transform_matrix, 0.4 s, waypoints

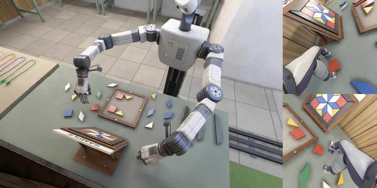R 678 -323 63, 0 0 -100, 89 46 0, 53, tips 15 13 124, 24 81 125, 6 81 125, -10 40 66, -21 39 60. L 770 167 33, 0 -1 -100, -61 79 0, 54, tips 15 -12 124, 24 -81 125, 7 -81 126, -10 -40 66, -22 -39 60. Base. Camera 972 234 786, -54 -31 -78, -53 85 3
right matrix: -0.461 0.887 -0.001 0.678 0.887 0.461 -0.001 -0.323 0.000 -0.002 -1.000 0.063; gripper: 0.053; thumb: 0.015 0.013 0.124; index: 0.024 0.081 0.125; middle: 0.006 0.081 0.125; ring: -0.010 0.040 0.066; little: -0.021 0.039 0.060
left matrix: -0.790 -0.613 -0.001 0.770 -0.613 0.790 -0.006 0.167 0.004 -0.004 -1.000 0.033; gripper: 0.054; thumb: 0.015 -0.012 0.124; index: 0.024 -0.081 0.125; middle: 0.007 -0.081 0.126; ring: -0.010 -0.040 0.066; little: -0.022 -0.039 0.060
base: 0.000 0.000 0.000

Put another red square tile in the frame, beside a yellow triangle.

right matrix: -0.466 0.885 -0.001 0.679 0.885 0.466 -0.003 -0.325 -0.002 -0.002 -1.000 0.064; little: -0.021 0.039 0.059
left matrix: -0.772 -0.636 0.002 0.771 -0.636 0.772 0.001 0.170 -0.002 0.000 -1.000 0.014; gripper: 0.053; middle: 0.007 -0.080 0.125; little: -0.021 -0.039 0.060
